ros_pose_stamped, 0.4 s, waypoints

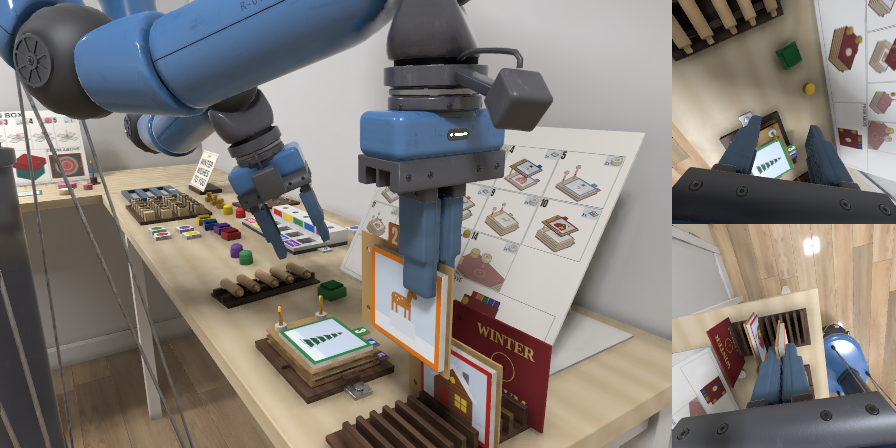R 637 -316 181, 0 1 -100, -77 -64 -1, 7. L 469 -51 124, 35 16 -92, 91 18 37, 52. Base. Camera 632 -674 317, -18 95 -26, 98 18 -2
right_pose: {position: {x: 0.6370, y: -0.3162, z: 0.1807}, orientation: {x: -0.906, y: 0.423, z: 0.002, w: 0.005}}
right_gripper: {position: 0.0067}
left_pose: {position: {x: 0.4694, y: -0.0513, z: 0.1236}, orientation: {x: 0.615, y: 0.764, z: 0.174, w: 0.086}}
left_gripper: {position: 0.0524}
base: {forward: 0.0000, left: 0.0000, turn_left: 0.000}

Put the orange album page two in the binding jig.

right_pose: {position: {x: 0.6079, y: -0.2522, z: 0.1672}, orientation: {x: -0.854, y: 0.506, z: 0.094, w: 0.069}}
right_gripper: {position: 0.0041}
left_pose: {position: {x: 0.4836, y: 0.0097, z: 0.1549}, orientation: {x: 0.726, y: 0.599, z: 0.313, w: 0.125}}
left_gripper: {position: 0.0884}
base: {forward: 0.0000, left: -0.0001, turn_left: 0.000}
